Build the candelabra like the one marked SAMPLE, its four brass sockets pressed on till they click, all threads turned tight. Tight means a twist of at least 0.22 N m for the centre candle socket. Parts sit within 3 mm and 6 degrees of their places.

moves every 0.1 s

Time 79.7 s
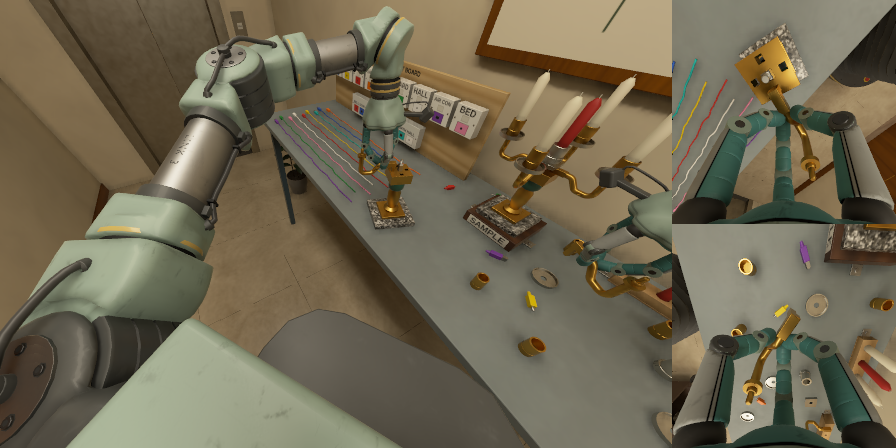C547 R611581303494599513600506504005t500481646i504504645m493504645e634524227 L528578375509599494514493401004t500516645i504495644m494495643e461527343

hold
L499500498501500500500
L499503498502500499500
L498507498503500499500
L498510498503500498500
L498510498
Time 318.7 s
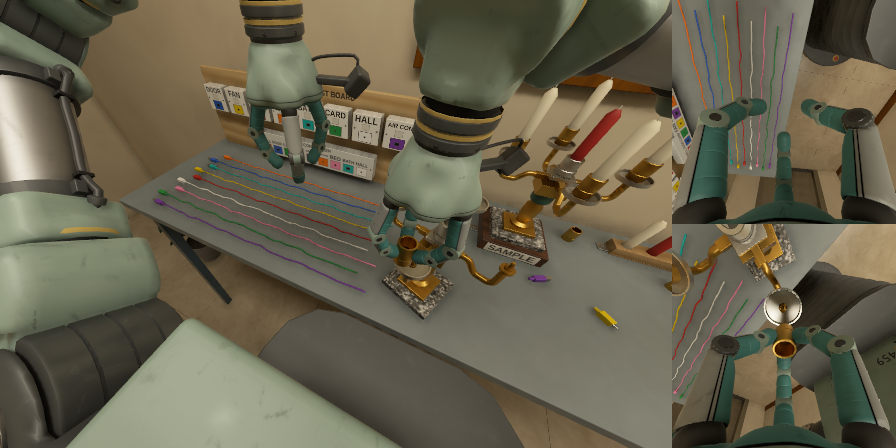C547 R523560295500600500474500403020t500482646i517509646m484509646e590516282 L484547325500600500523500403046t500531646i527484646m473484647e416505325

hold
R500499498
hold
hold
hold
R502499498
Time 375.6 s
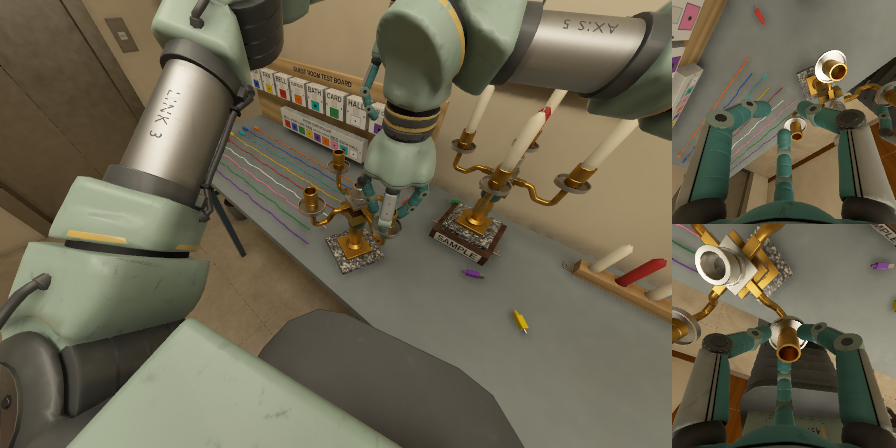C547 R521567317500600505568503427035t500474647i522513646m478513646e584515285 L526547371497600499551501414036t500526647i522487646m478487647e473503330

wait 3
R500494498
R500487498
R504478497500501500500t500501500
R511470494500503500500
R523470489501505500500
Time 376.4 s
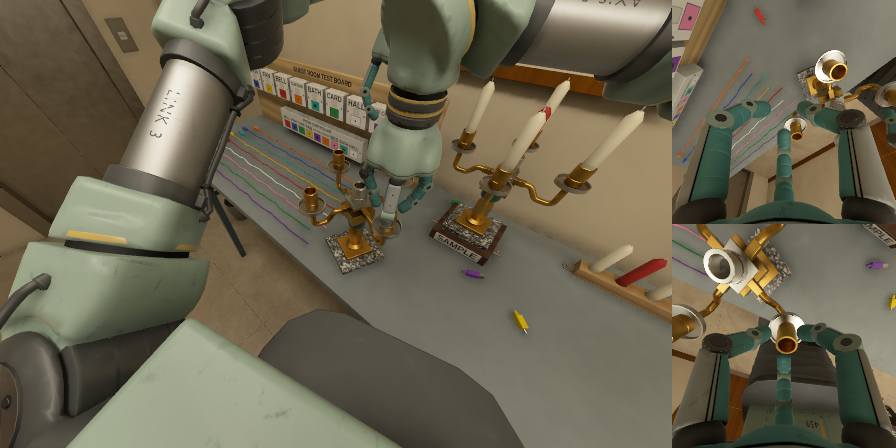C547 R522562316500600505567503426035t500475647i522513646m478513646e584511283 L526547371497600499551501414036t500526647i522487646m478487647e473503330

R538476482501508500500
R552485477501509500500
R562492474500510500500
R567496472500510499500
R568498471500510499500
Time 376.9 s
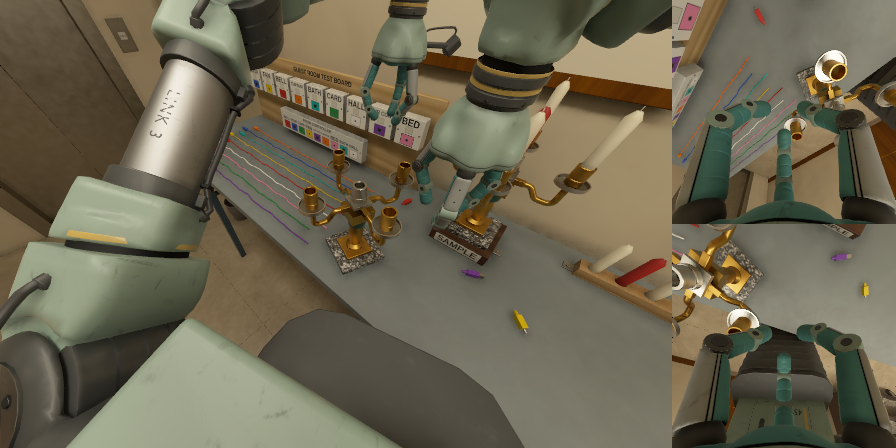C547 R541556309501600506558504419034t500475647i522513646m478513646e600508271 L526547371497600499551501414036t500526647i522487646m478487647e473503330

R567499470501510499500e553509454
R567499470501510499500
R567499470501511499500
R568499471500511499500
R568499471500511499500
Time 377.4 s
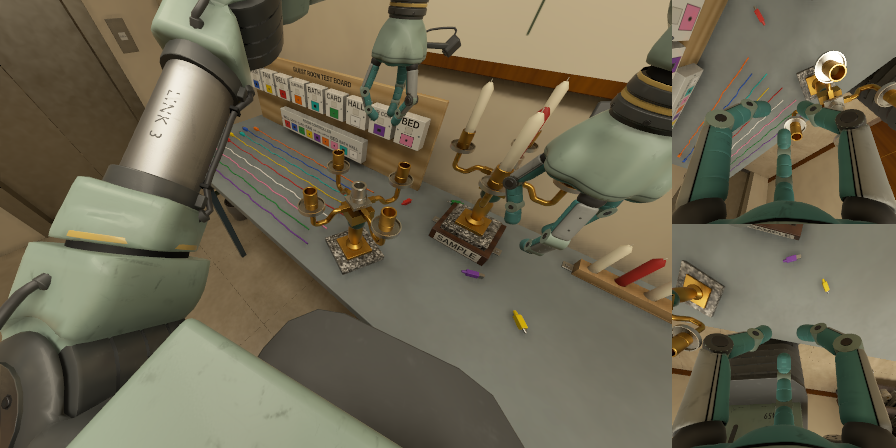C547 R568556298503600507546505411034t500475647i522513646m478513646e620512251 L526547371497600499551501414036t500526647i522487646m478487647e472503331

R567499471500510499500
R567500472501510499500
R567501474501510499500
R567505478501510499500
R568510485501510499500
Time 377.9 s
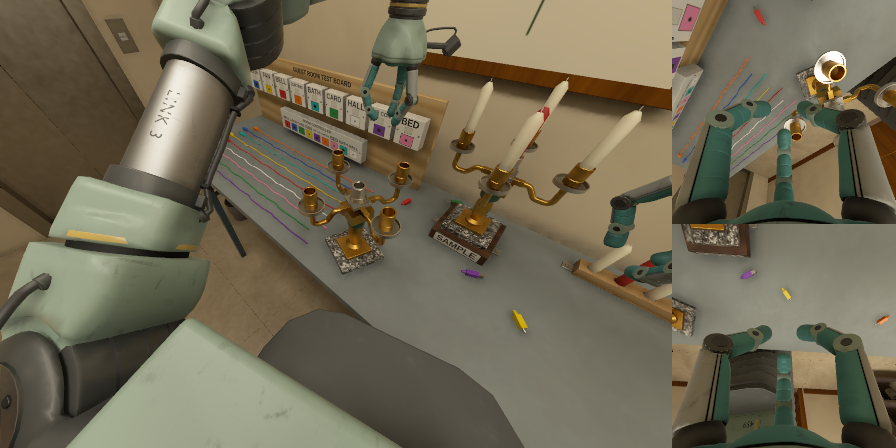C547 R595557288504600508533506406034t500475647i522513646m478513646e631516228 L526547371497600499551501414036t500526647i522487646m478487647e472503331

R568515491501511500500
R568518495501511500500
R568520498501511499500
R569521499501510499500
R569521499501510499500
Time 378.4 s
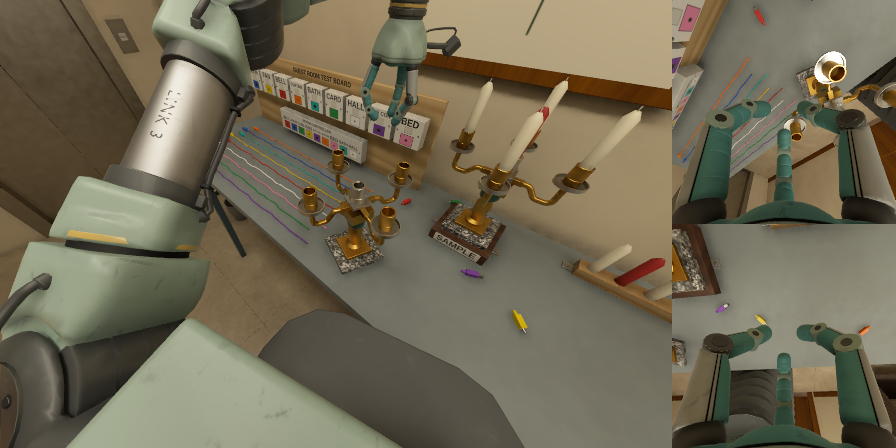C547 R623564286505600508519507402034t500475647i522513646m478513646e636524215 L526547371497600499551501414036t500526647i522487646m478487647e472503331

R569521499501510499500
R569522499501510499500
R568522499501510499500
R568522499502510498500
R568521499502511498500
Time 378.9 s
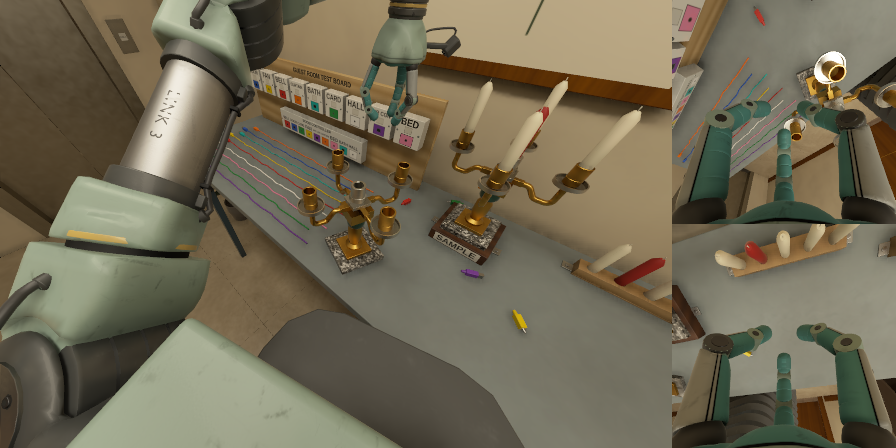C547 R650574286506599509505508401034t500475647i522513646m478513646e638530212 L526547371497600499551501414036t500526647i522487646m478487647e472503331

R569521498502511499500
R569520498501511499500
R567520499501510499500
R564519499501509499500
R555517499502508499500
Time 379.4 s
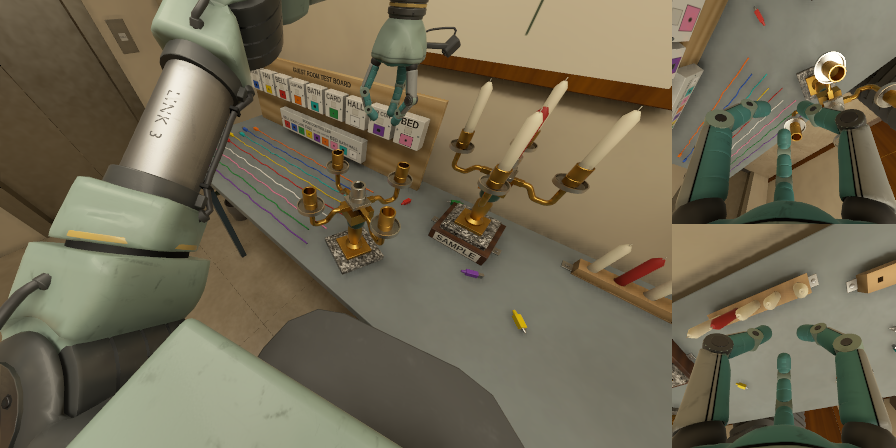C547 R678582285507599509491510401034t500475647i522513647m478513646e638534219 L526547371497600499551501414036t500526647i522487646m478487647e472503331

R542513499502507499500
R527508500
hold
hold
hold
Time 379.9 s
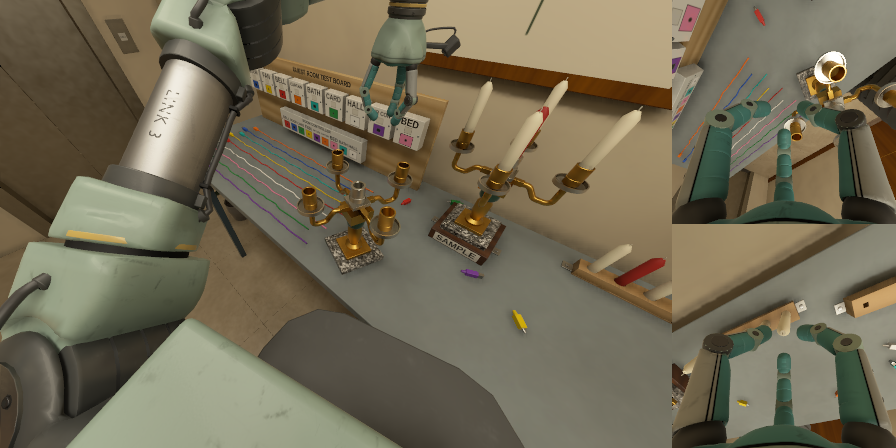C547 R690586285509599510485512402034t500475647i522513646m478513646e637536227 L526547371497600499551501414036t500526647i522487646m478487647e472503331

hold
R498498499
R498499499
R498504500
R498511501
R497523501
R497532501499500499500
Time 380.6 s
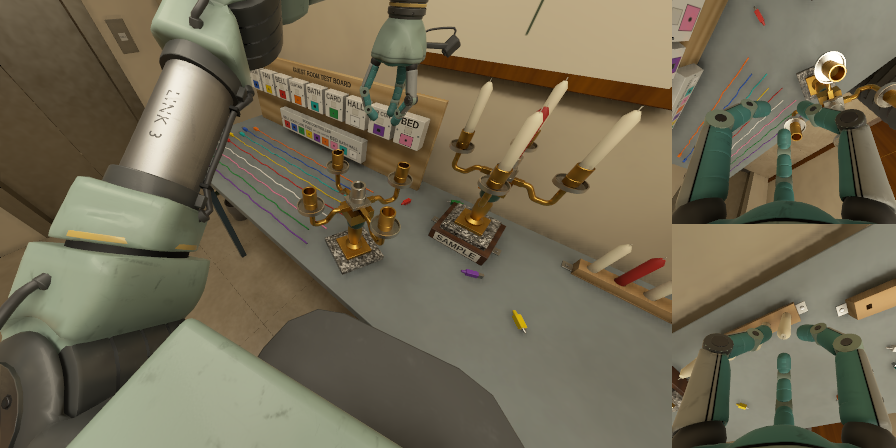C547 R690590286509599510485512402034t500475647i522513646m478513646e638538227 L526547371497600499551501414036t500526647i522487646m478487647e472503331

R497536500
R498533500
R498524499
R498515499
hold
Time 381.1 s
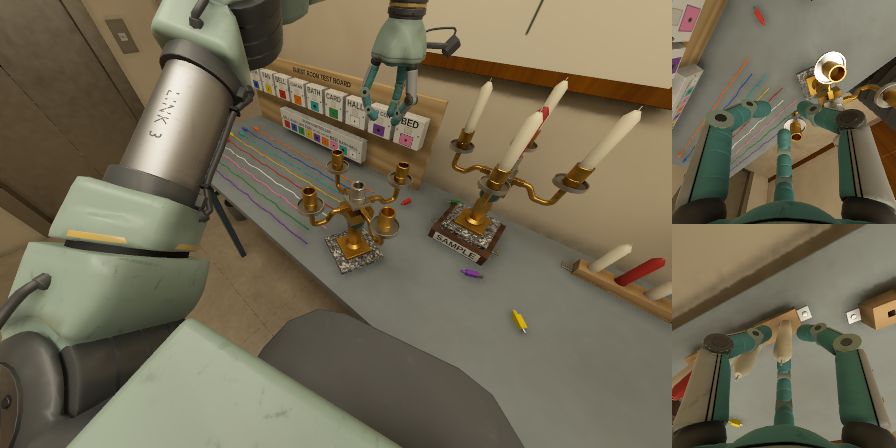C547 R690602286510599509485511402034t500475647i522513646m478513646e639544226 L526547371497600499551501414036t500526647i522487646m478487647e472503331

hold
hold
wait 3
R496498500
hold
hold
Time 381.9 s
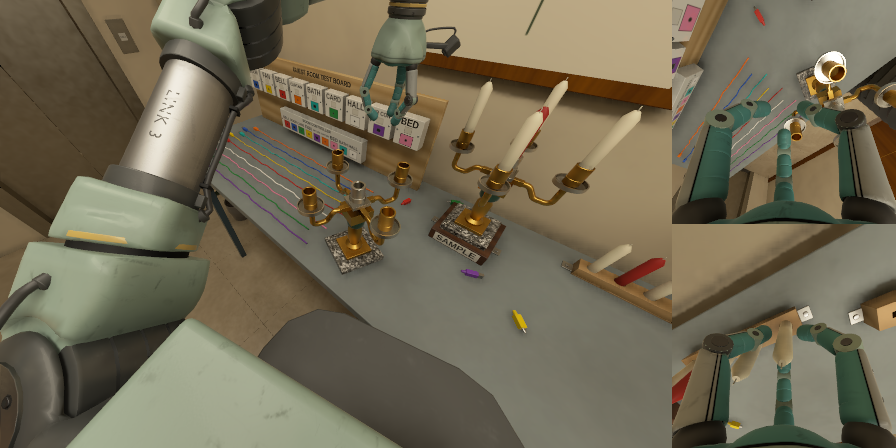C547 R690603286510599509485511402034t500475647i522513646m478513646e639544226 L526547371497600499551501414036t500526647i522487646m478487647e472503331

hold
hold
Rt500505500i496498500m504498500
hold
Rt500505500i496498500
Rt500505500i496498500m504498500
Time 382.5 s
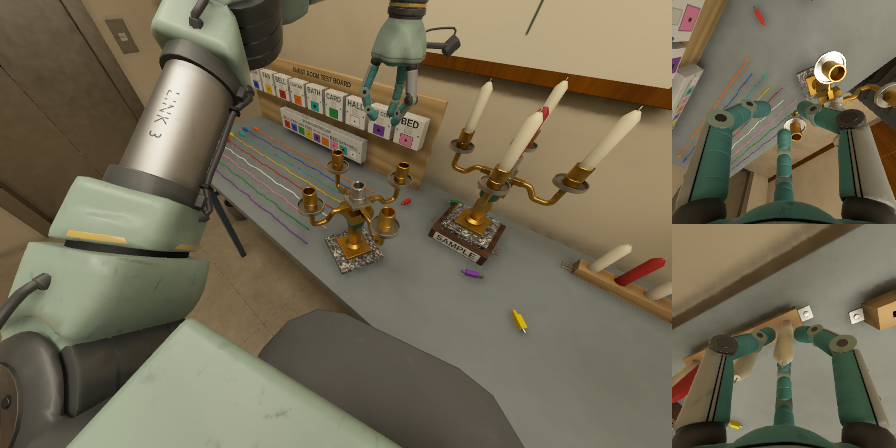C547 R690603286510599509485511402026t500481647i518511647m481511646e639544226 L526547371497600499551501414036t500526647i522487646m478487647e472503331

Rt500505500i496498500m504498500
Rt500505500i496498500m504498500
Rt500505500i496497500m504498500
Rt500503500i496497500m504498500
Rt500502499i497498499m502499499
R498498499t500507496i490494494m508495495
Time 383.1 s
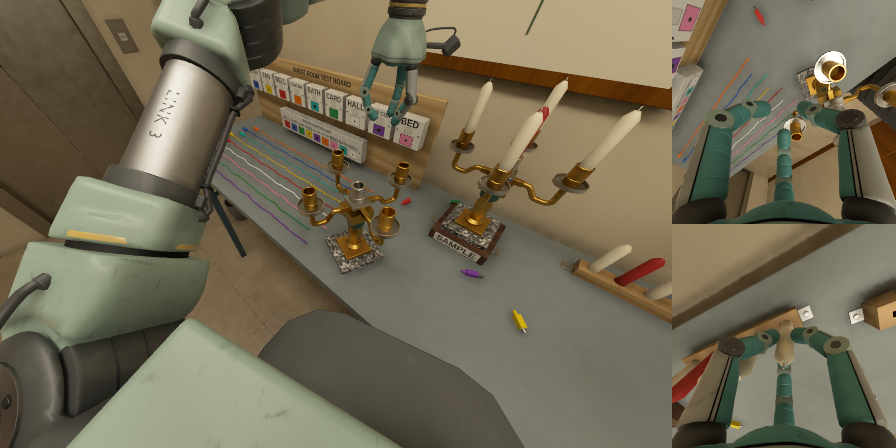C547 R690603286510599509485511402017t500485647i515509648m485509647e639544226 L526547371497600499551501414036t500526647i522487646m478487647e472503331

Rt500513493i484491490m515491491
Rt500515492i481489488m518489489
R498497499
R498494499
R498489499
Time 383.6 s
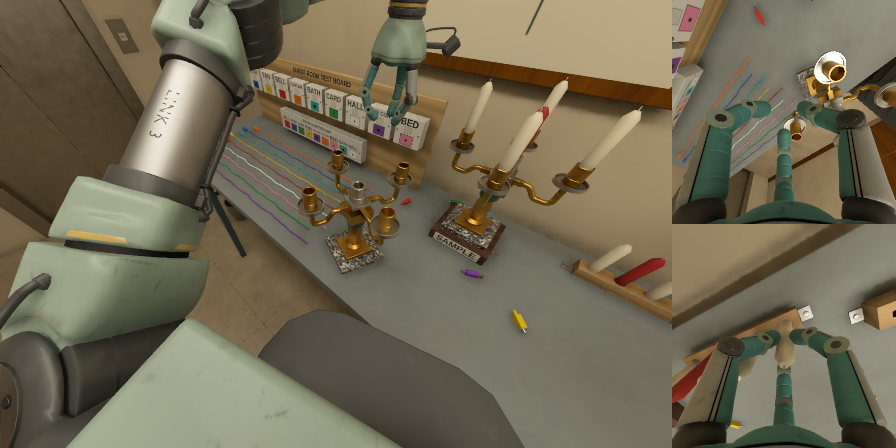C547 R690603286510599509485511402014t500487646i514508646m486508646e639544225 L526547371497600499551501414036t500526647i522487646m478487647e472503331

R498480497
R498471494
R497463487
R493459482
R480459482
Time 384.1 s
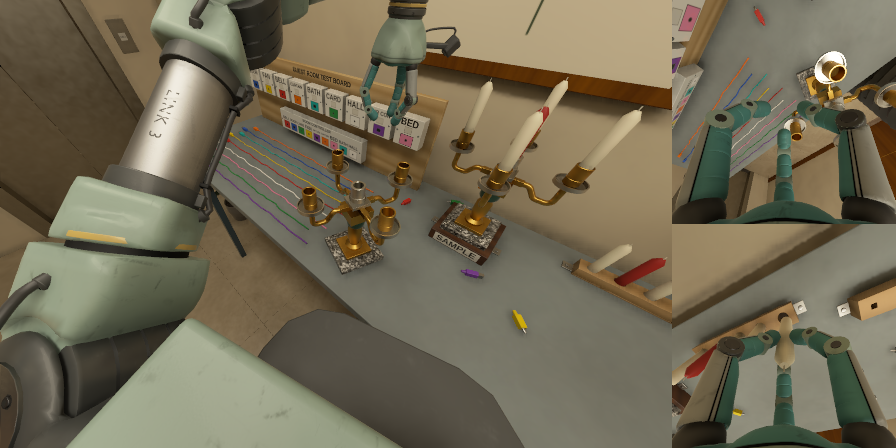C547 R689592283510599510485511402014t500487646i514508646m486508646e639539222 L526547371497600499551501414036t500526647i522487646m478487647e472503331

R465463487
R448467497
R437471505
R430473509
R428474511
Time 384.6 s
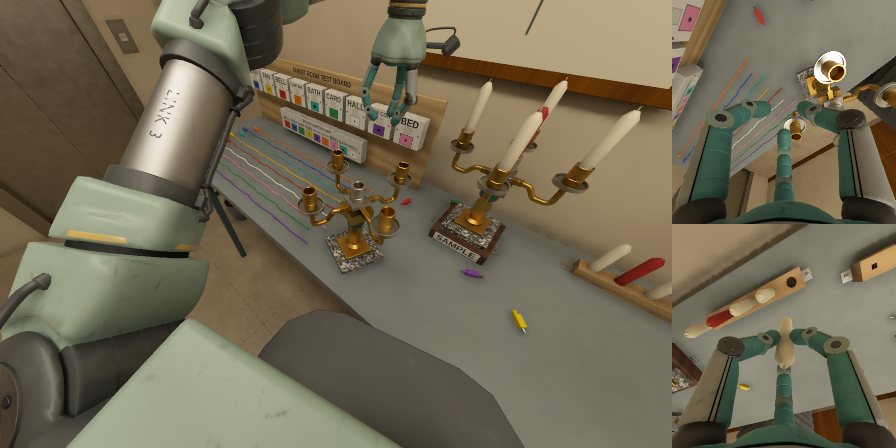C547 R671580283510599510485511402014t500487646i514508646m486508646e639534212 L526547371497600499551501414036t500526647i522487646m478487647e472503331

R427474511
R427474511
R427474511
R427474511
R427474511
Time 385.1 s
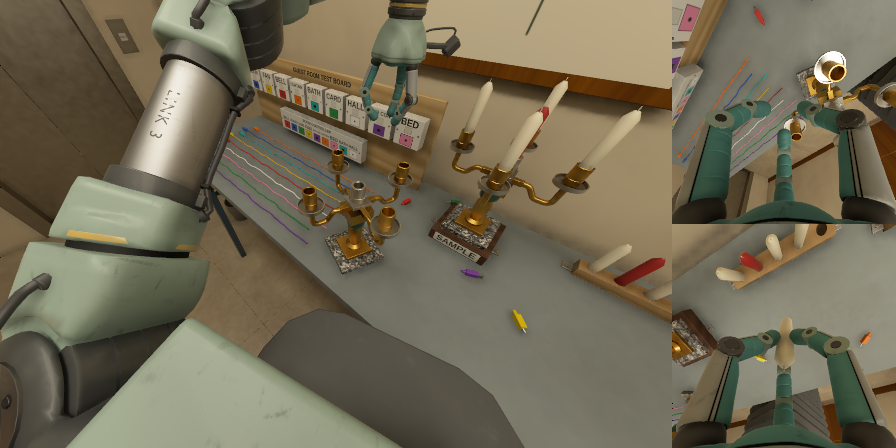C547 R643570287510599510485511402014t500487646i514508646m486508646e638529213 L526547371497600499551501414036t500526647i522487646m478487647e472503331

R427474512
R427475511
R427475511
R427475511
R427474511
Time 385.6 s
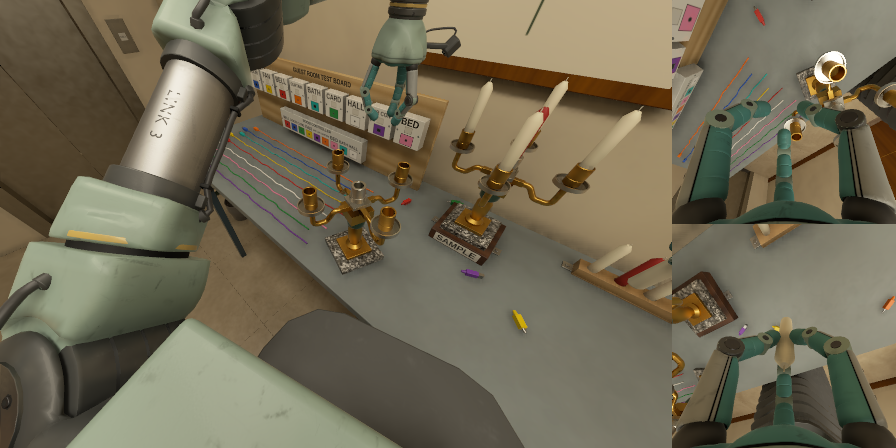C547 R614560292510599509485511402014t500487646i514508646m486508646e634521224 L526547371497600499551501414036t500526647i522487646m478487647e472503331

R428474511
R427475511
R427475512
R428475512
R430476511
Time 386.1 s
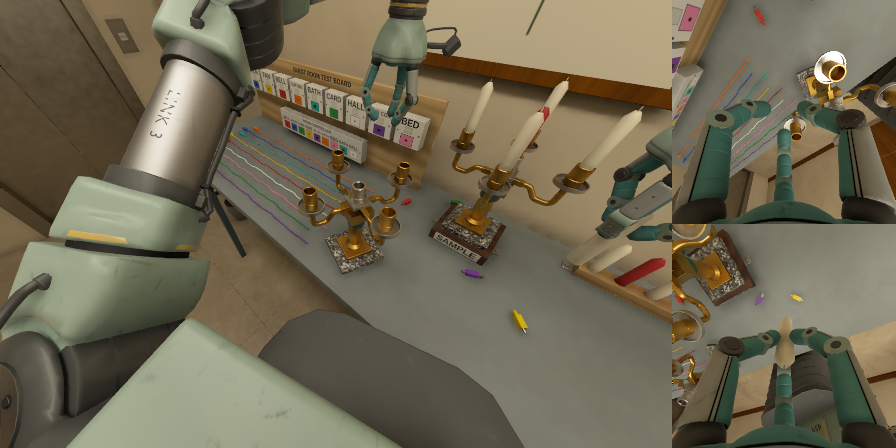C547 R586551297510599509485511402014t500487646i514508646m486508646e625512241 L526547371497600499551501414036t500526647i522487646m478487647e472503331

R436478509
R448482507
R463487505
R479492502
hold
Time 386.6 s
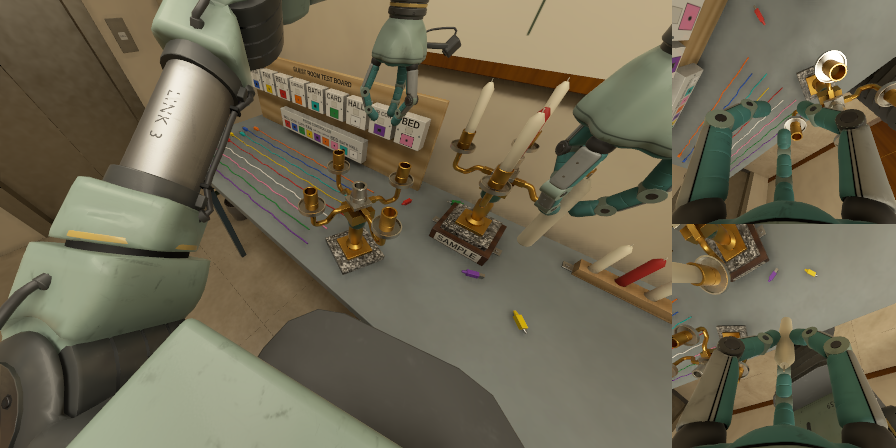C547 R567544300510599509485511402014t500487646i514508646m486508646e614505253 L526547371497600499551501414036t500526647i522487646m478487647e473503330

hold
hold
hold
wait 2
R500499499
R501500499
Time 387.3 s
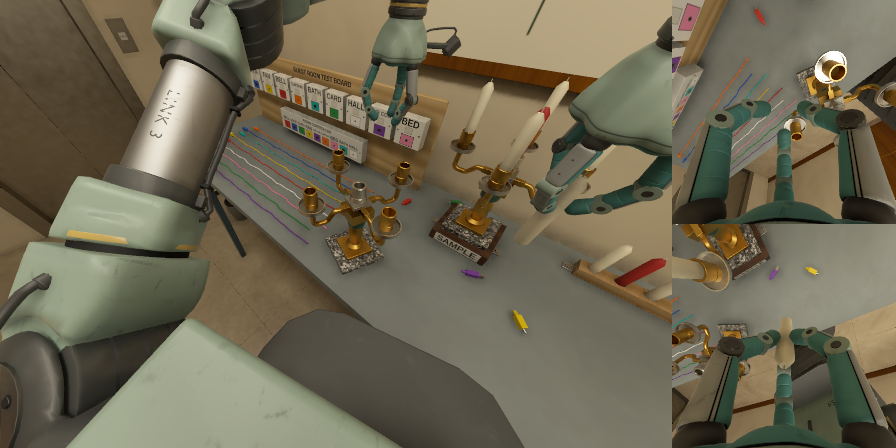C547 R567544300510599509485511402014t500487646i514508646m486508646e614505254 L526547371497600499551501414036t500526647i522487646m478487647e472503331

hold
hold
hold
hold
B501504507
B504512521
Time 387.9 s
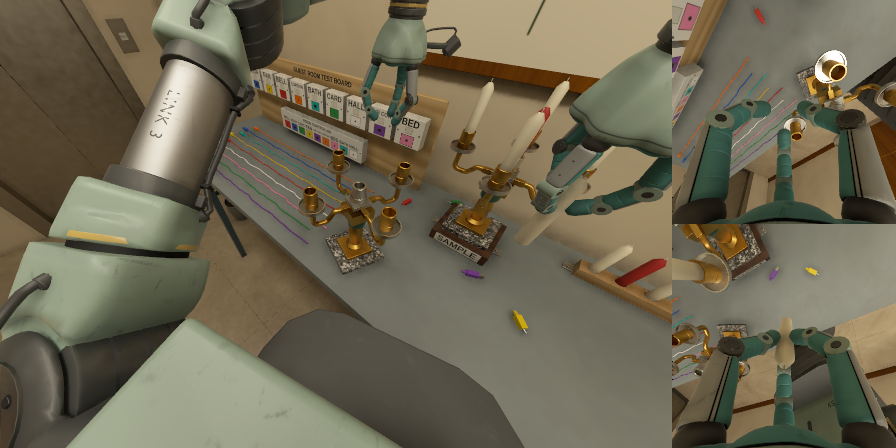C547 R567545300510599509485511402014t500487646i514508646m486508646e613505254 L526547371496600499551501414036t500526647i522487646m478487647e472503331

B507522539
B509531554
B511536563
B511537564
B510534559
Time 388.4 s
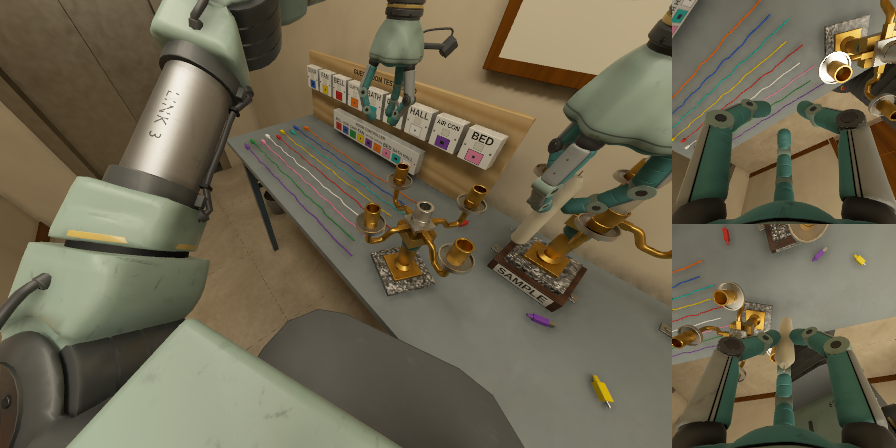C547 R566545301510599509485510402014t500487646i514508646m486508646e614505253 L526548372497600499551500414036t500526647i522487646m478487647e472503330

B508527548
B505517531
B502507513
hold
hold
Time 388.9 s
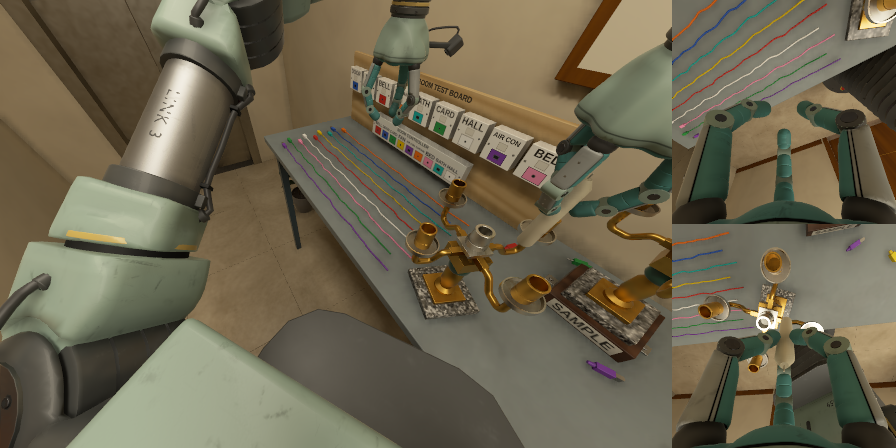C547 R568544299510599509485511402014t500487646i514508646m486508646e616505252 L527547370497600499550501414036t500526647i522487646m478487647e474503330

hold
Ri483489489m518491489
hold
hold
hold
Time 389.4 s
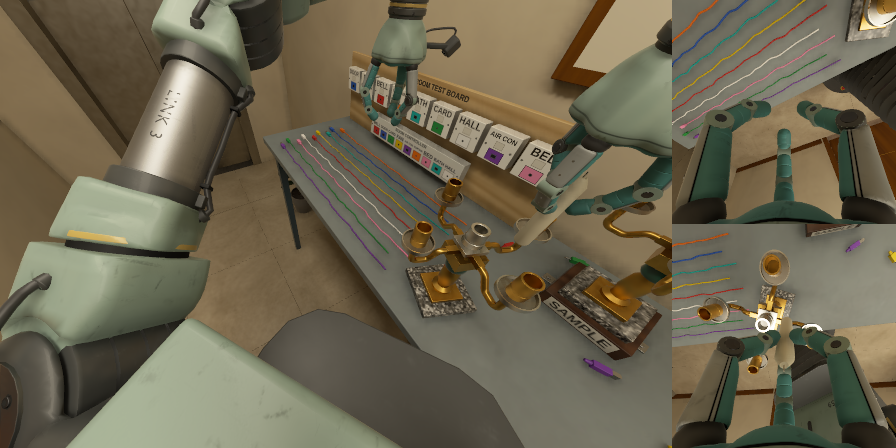C547 R567544300510599509485510402014t500487646i514508646m486508646e614505253 L526547371497600499551501414036t500526647i522487646m478487647e473503330

hold
hold
hold
hold
R498498499
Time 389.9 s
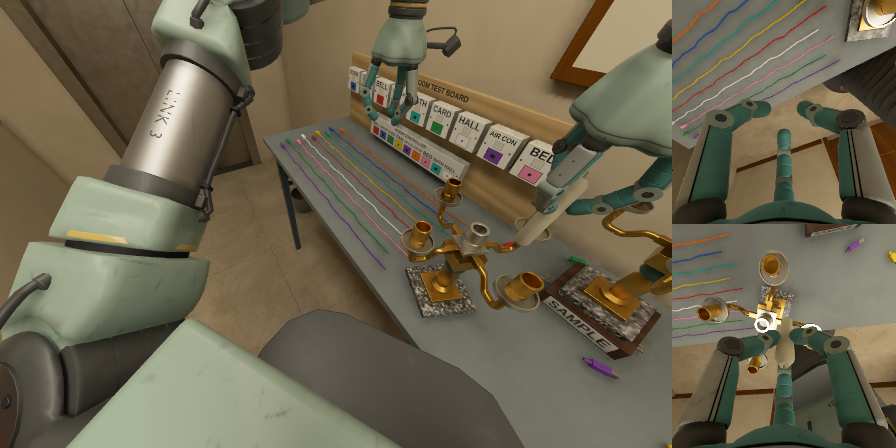C547 R567544300510599509485511402014t500487646i514508646m487508646e614505254 L526547371497600499551501414036t500526647i522487646m478487647e472503331

R493496500
R486492500i482491489m517490490
R474485502
R462479503499500501500
R451475505
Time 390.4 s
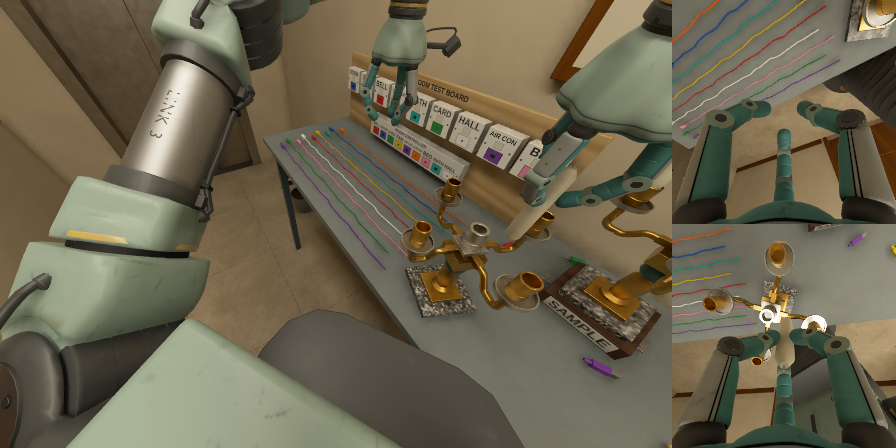C547 R561541301510599509485510402014t500487646i514508646m486508646e609502257 L526547371497600499551501414036t500526647i522487646m478487647e472503331

R443475506
R439483507499500501500
R439494506
R442507506499500502500
R447515505499500502500
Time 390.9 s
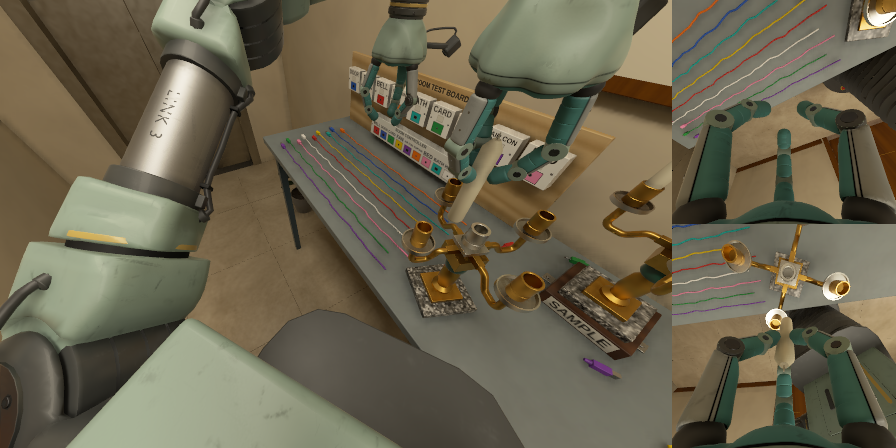C547 R538536304508599507485509401014t500487646i514508646m486508646e592497268 L526547371497600499551501414036t500526647i522487646m478487647e473503330

R458517504
R470514502
R483508500
hold
hold
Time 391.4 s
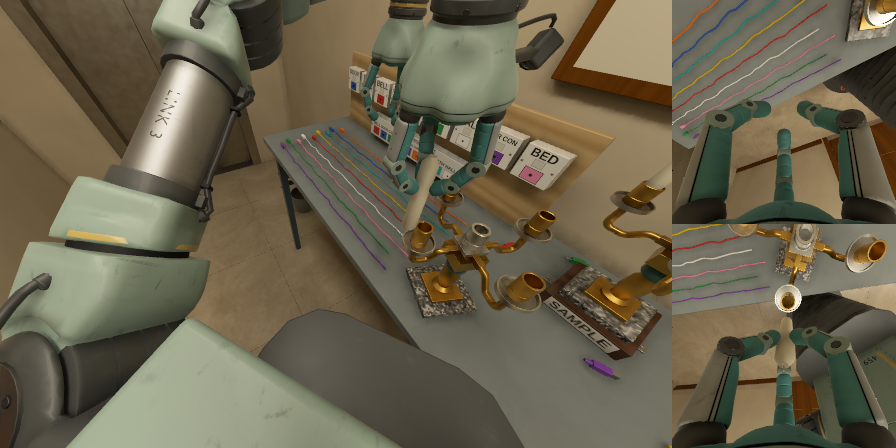C547 R526541305507600507485508401014t500487646i514508646m486508646e584500275 L526547371497600499551501414036t500526647i522487646m478487647e473503330

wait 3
R500499499
hold
R501499498
R501499498
hold
hold
R504500500
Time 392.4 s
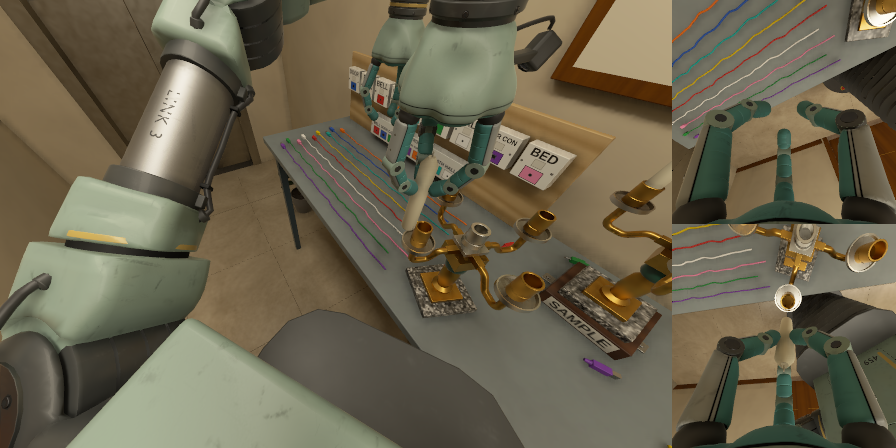C547 R526541305507600507485508401014t500487646i514508646m486508646e584500275 L526547371497600499551501414036t500526647i522487646m478487647e473503330

R508500501
R514502503
R519503505e515508498
R520505505
R516507504
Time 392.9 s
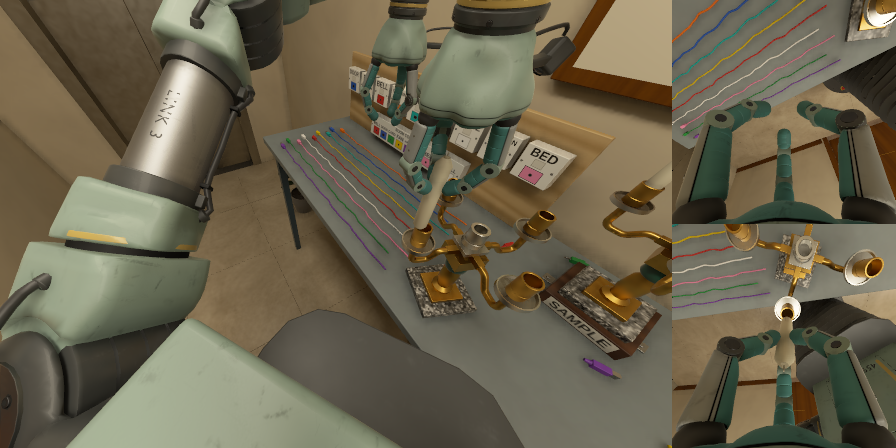C547 R532543307507600507485508401014t500487646i514508646m486508646e588502274 L526547371497600499551501414036t500526647i522487646m478487647e473503330

R510509502
R505509500
R501507499
R500505498
hold
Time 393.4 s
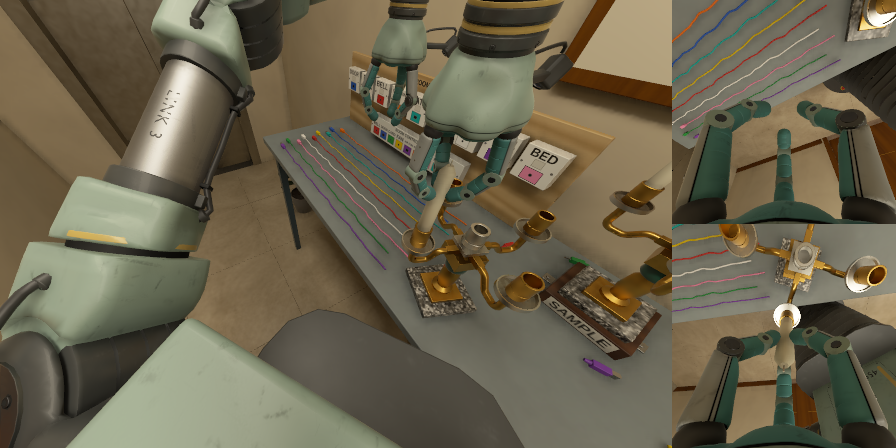C547 R534546308507600507485508401014t500487646i514508646m486508646e591504275 L526547371497600499551501414036t500526647i522487646m478487647e473503331

hold
hold
hold
R500503499
R500506499
R500509499
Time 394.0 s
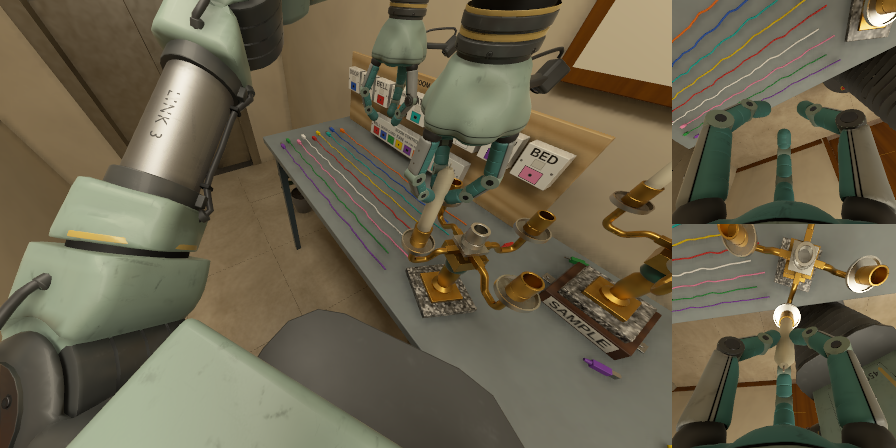C547 R534547308507600507485508401014t500487646i514508646m486508646e591505275 L526547371497600499551501414036t500526647i522487646m478487647e473503331

R500511499
R500510499
R500508499
hold
hold
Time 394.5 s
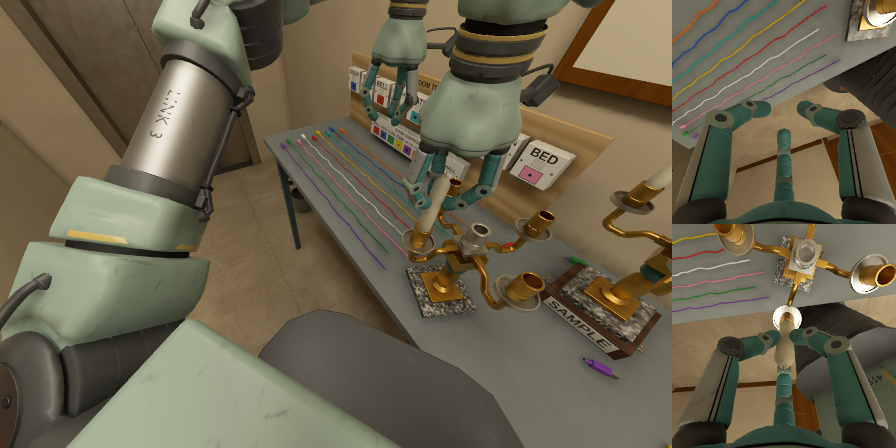C547 R534550308507600507485508401014t500487646i514508646m486508646e592507276 L526547371497600499551501414036t500526647i522487646m478487647e473503331

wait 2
Rt500510495i486493493m513492493
Rt500504498i495497498m505497498
Rt500499500i501500500m499500500
Rt500498500i502501500m498501500
Rt500497500i503502500m497502500
Rt500496500i503502500m497502500
Rt500491500i506504500m493504500
Ri505503500m496503500
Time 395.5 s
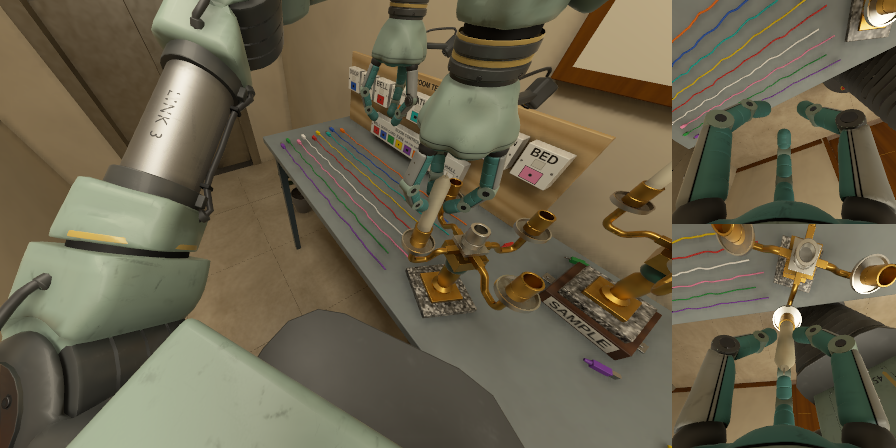C547 R534551308507600507485508401025t500481646i518510646m482511646e592507276 L526547371497600499551501414036t500526647i522487646m478487647e473503330

hold
hold
hold
R500498499
R500495498
R500487498
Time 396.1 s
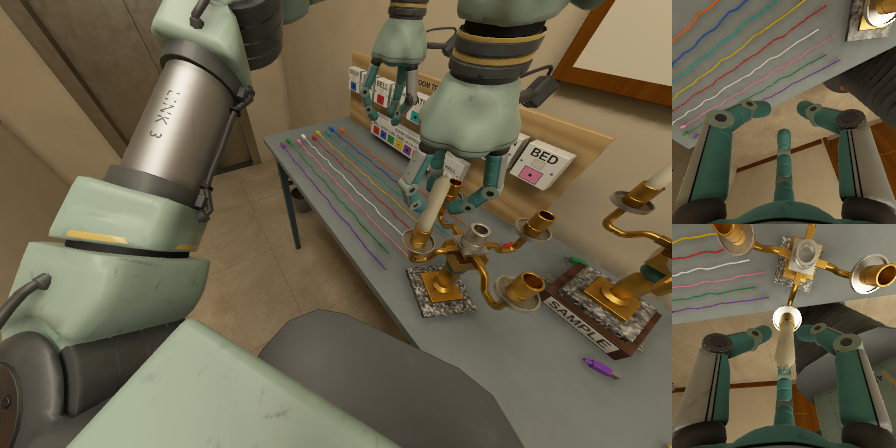C547 R534550308507600507485508401033t500475646i522513646m479513646e592507276 L526547371497600499551501414036t500526647i522487646m478487647e473503330

R500477498
R503465497
R507457496500499500500
R514457493499498500500
R521463490499497501500
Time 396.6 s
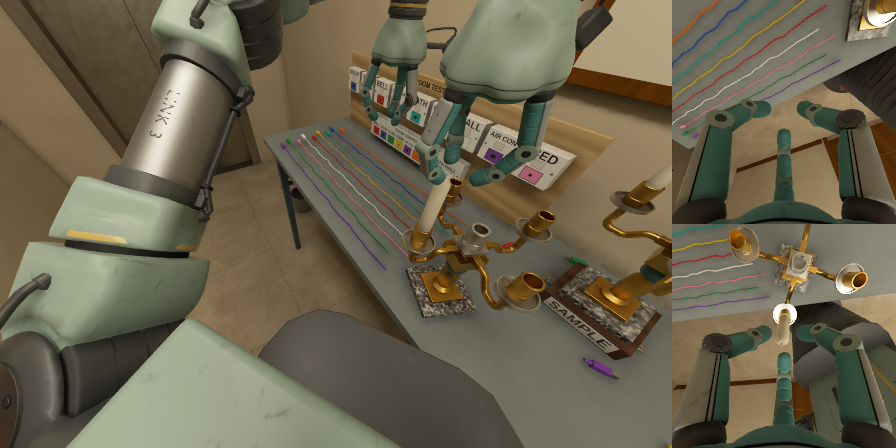C547 R536536307507600506486507401033t500475646i522513646m479513646e590498270 L526547371497600499551501414036t500526647i522487646m478487647e473503330

R530469487498496501500
R537473485498495502500
R546474482498494502500
R553474480498493502500
R559475477498493502500
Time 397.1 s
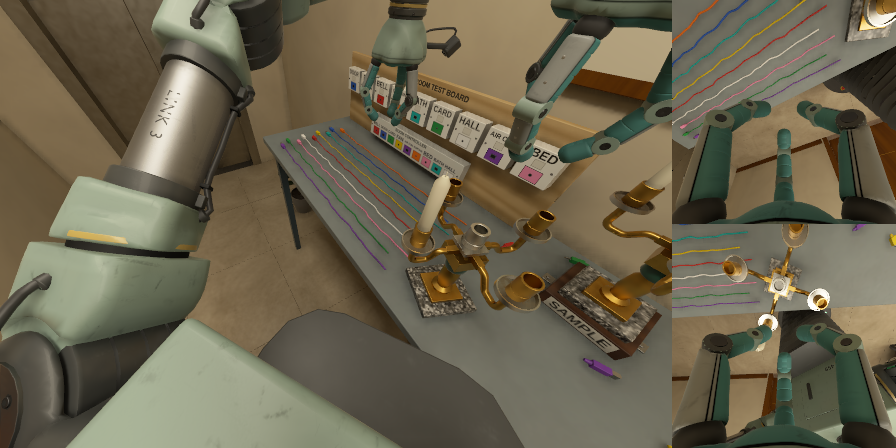C547 R553526301504600504494504400033t500475646i522513646m479513646e598492257 L526547371497600499551501414036t500526647i522487646m478487647e473503330

R563476476498492502500
R566479476498492502500
R568481476498491501500
R569484477498491501500
R569486477498491500500
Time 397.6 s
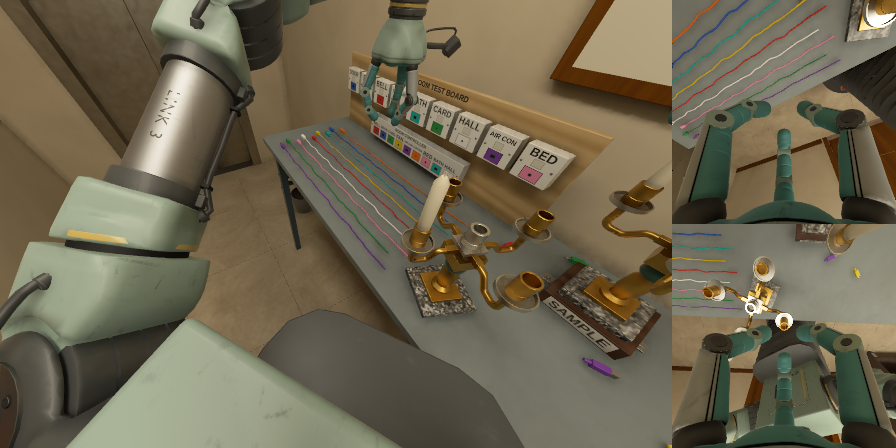C547 R579518292501600501505501400033t500475646i522513646m479513646e609489238 L526547371497600499551501414036t500526647i522487646m478487647e472503331

R569488477498491500500
R569490476499491500500
R569492476499491500500
R569494476499491500500
R569496476499490500500
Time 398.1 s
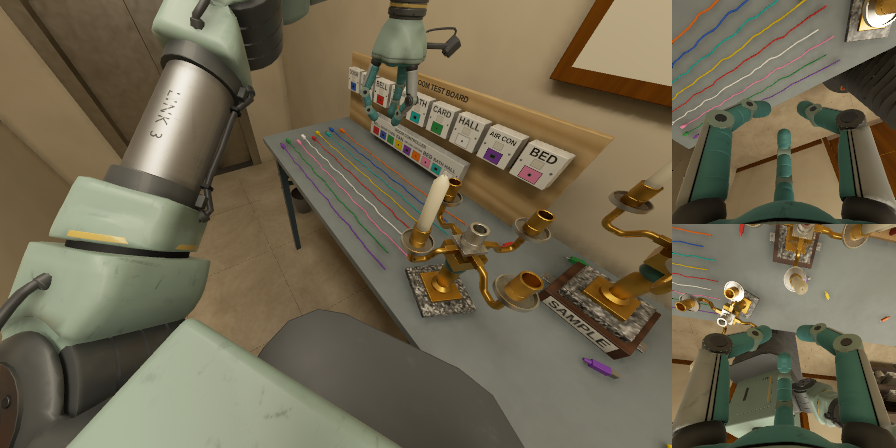C547 R607515284500600500517500401033t500475646i522513646m479513646e613488222 L526547371497600499551501414036t500526647i522487646m478487647e472503331

R569498476499490500500
R569500476499490499500
R568502475499490499500
R568505474500490499500
R567508473500490499500
